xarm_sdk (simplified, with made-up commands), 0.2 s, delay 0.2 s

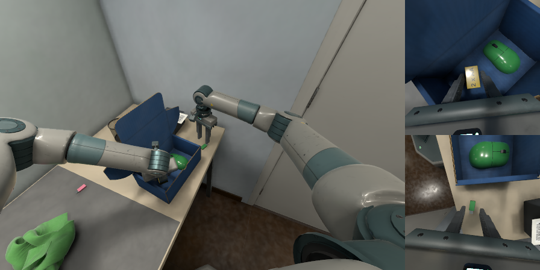R 697 -230 69, -1 0 -100, 88 48 -1, 43. L 577 18 26, 41 5 -91, 12 -99 0, 50. Base. Camera 134 -28 694, 67 -23 -71, -33 -94 0
right.set_servo_cartesian([696.8, -230.3, 68.8, -179.6, 0.0, 118.6])
right.set_gripper_position(286)
left.set_servo_cartesian([576.8, 18.0, 26.1, -179.7, -24.2, 6.6])
left.set_gripper_position(331)
base.move(0.0, 0.0, 0.0)

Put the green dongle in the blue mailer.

right.set_servo_cartesian([695.1, -231.2, 14.1, -180.3, 0.0, 118.6])
left.set_servo_cartesian([576.9, 17.9, 26.0, -179.7, -24.3, 6.6])
base.move(0.0, -0.3, 0.0)
